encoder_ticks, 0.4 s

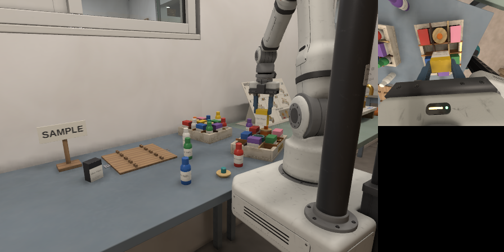R joints 28 8 126 1 46 37, 402 -180 165, 0 1 -100, -91 -42 -1, 47. Torso joints 521. Base. Camera -289 583 368, 83 -49 -25, -51 -86 -3
2367,2144,3481,2057,2570,2466,47,521,0,0,2048

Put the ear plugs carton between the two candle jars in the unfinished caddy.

2375,2162,3483,2053,2547,2457,37,521,0,0,2048
